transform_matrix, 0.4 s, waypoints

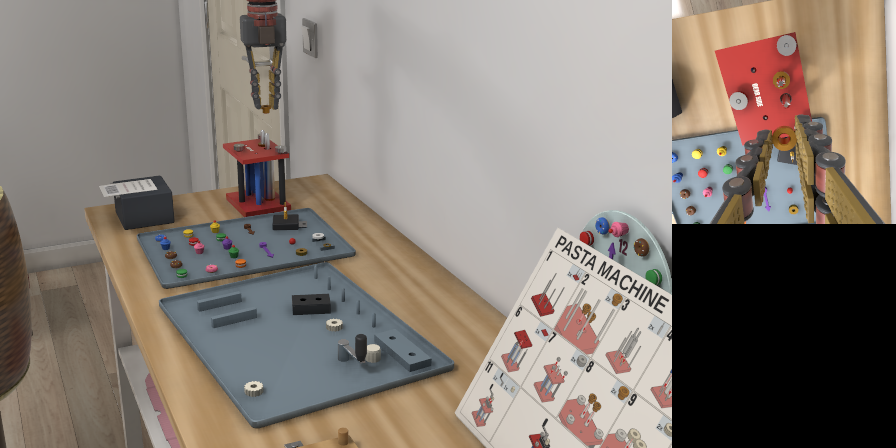R 804 131 254, -1 0 -100, 94 -35 -1, 21. Base. Camera -209 -1566 745, 53 76 -37, 81 -58 -1
matrix: 0.353 0.936 -0.007 0.804 0.936 -0.353 0.001 0.131 -0.002 -0.007 -1.000 0.254; gripper: 0.021
base: 0.000 0.000 0.000

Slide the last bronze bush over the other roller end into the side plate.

matrix: 0.353 0.936 -0.002 0.813 0.936 -0.353 0.006 0.147 0.004 -0.004 -1.000 0.225; gripper: 0.017
